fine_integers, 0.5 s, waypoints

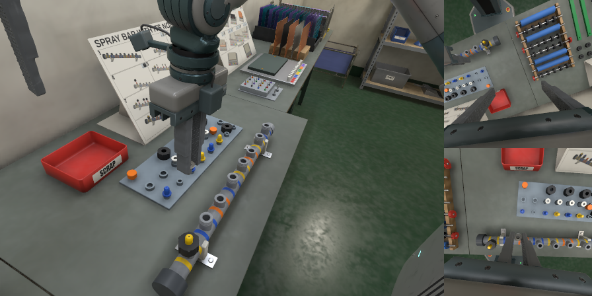R 485 -9 161, 1 0 -100, 12 -99 0, 20. L 594 222 319, 0 0 -100, 0 100 0, 128. Base. Camera 243 244 470, 45 -65 -61, -77 -63 10
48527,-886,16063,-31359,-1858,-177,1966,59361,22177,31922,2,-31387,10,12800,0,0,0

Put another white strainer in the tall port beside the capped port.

41768,1309,13851,-31341,-1847,-32,0,59373,22214,31907,4,-31388,-12,12800,-3,1,4
